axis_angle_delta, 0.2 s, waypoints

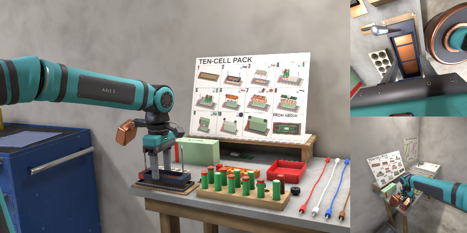R 472 185 47, 0 0 -100, -80 -61 0, 56. Base. Camera 140 -806 412, 36 91 -19, 92 -38 -7

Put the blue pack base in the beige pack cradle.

position: 0.0 0.0 -0.1; gripper: 4.6
base: 0.0 0.0 0.0
